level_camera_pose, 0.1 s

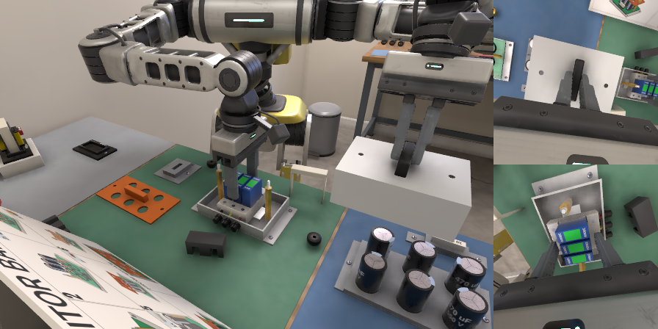R -15 337 460, 0 100 0, -52 0 -85, 60. L 208 202 335, -22 91 -36, -85 0 53, 13. Base. Camera 408, -1 54 84, 100 2 0
R496584365500600500448500415060 L552550334478591464415500553013 B500500500

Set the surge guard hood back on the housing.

R496577365500600500455500411060 L552550334478590464415500552000
